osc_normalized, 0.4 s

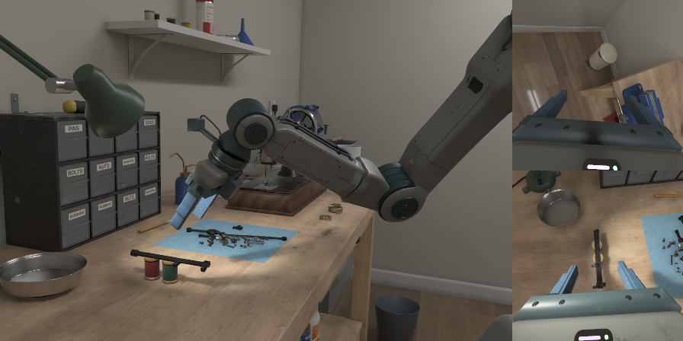R 620 -511 1013, 39 -39 -83, -70 -71 0, 73. L 759 228 1044, 58 -18 -80, 31 -85 42, 110. Camera 849 307 1236, -40 -90 -16, -92 40 2

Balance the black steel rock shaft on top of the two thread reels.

[-0.019, 0.024, 0.029, -0.002, -0.004, 0.001, -1.00, 0.000, 0.000, 0.000, 0.000, 0.000, 0.000, -1.00]
